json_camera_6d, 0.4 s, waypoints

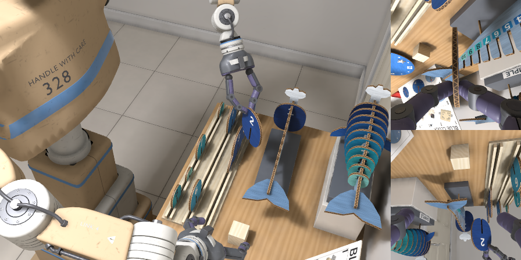R 56 217 895, 40 1 92, -84 -40 37, 89, tips 0 -53 146, 0 53 146. L 136 -59 1123, 26 96 12, 92 -28 27, 0, tips 0 9 145, 0 -8 146. Base. Camera 1007, 0 -69 -73
{"right": {"position": [0.056, 0.217, 0.895], "rotation": [-0.371, 0.915, 0.155, -0.837, -0.402, 0.370], "gripper": 0.089, "thumb": [0.000, -0.053, 0.146], "index": [0.000, 0.053, 0.146]}, "left": {"position": [0.136, -0.059, 1.123], "rotation": [-0.295, -0.041, 0.955, 0.920, -0.282, 0.272], "gripper": 0.000, "thumb": [0.000, 0.009, 0.145], "index": [0.000, -0.008, 0.146]}, "base": [0.000, 0.000, 0.000]}

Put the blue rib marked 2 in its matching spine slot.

{"right": {"position": [0.056, 0.217, 0.895], "rotation": [-0.373, 0.915, 0.154, -0.836, -0.404, 0.371], "gripper": 0.089, "thumb": [0.000, -0.054, 0.146], "index": [0.000, 0.053, 0.146]}, "left": {"position": [0.186, -0.140, 1.139], "rotation": [-0.590, 0.119, 0.799, 0.621, -0.565, 0.543], "gripper": 0.000, "thumb": [0.000, -0.002, 0.140], "index": [0.000, 0.010, 0.137]}, "base": [0.000, 0.000, 0.000]}
